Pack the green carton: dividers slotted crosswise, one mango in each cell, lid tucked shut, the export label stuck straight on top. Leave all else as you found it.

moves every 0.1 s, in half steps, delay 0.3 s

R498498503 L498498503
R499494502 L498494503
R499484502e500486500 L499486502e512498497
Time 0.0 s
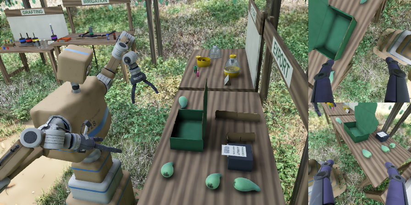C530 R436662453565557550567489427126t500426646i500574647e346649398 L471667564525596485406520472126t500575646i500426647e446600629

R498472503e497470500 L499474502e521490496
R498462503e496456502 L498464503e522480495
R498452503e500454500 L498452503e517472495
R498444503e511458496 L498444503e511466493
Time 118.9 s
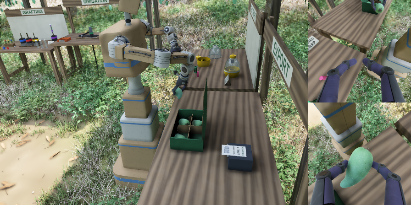C530 R521696631476591534579498561053t500465646i500535647e498614576 L535685742517569430403500477014t500515646i500485647e473635811

hold
hold
R497498498502498501500
hold
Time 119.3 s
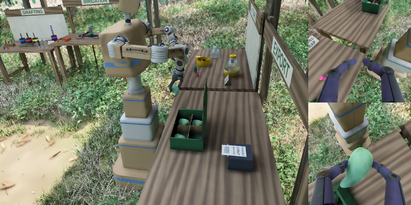C530 R517690628478593530576497565053t500465646i500535647e496607571 L535685742517569430403500476014t500515646i500485647e473634811

R497496498500500500500
hold
hold
hold
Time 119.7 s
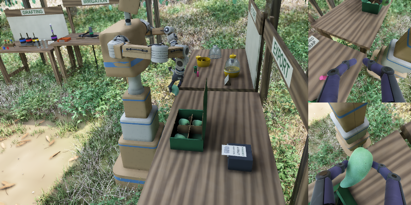C530 R517690628477593530575498566053t500465646i500535647e496607571 L535685742517569430403500476014t500515646i500485647e473634811

B503492495
B509479486
B515465477
B520455471
R498500493 B523448467
B523445465
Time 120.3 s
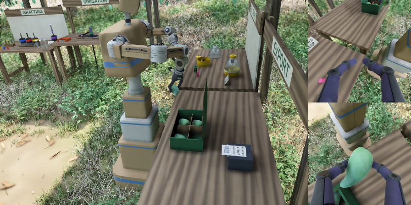C530 R516690621478593530577498564053t500465646i500535647e493607561 L538685735515569429402500479014t500515646i500485647e480634802

B522448466
B518457472
B514468479
B507483489
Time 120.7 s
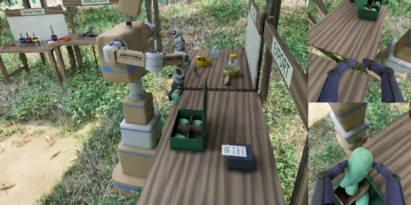C530 R514690590480592533583498556053t500465646i500535647e485607534 L546685702508570429401500488014t500515646i500485647e494634775

hold
hold
hold
hold
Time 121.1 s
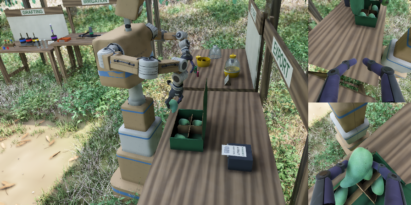C530 R511690575482592534585497552053t500465646i500535647e481607523 L549685684505570428400500493014t500515646i500485647e499634763

hold
hold
hold
hold
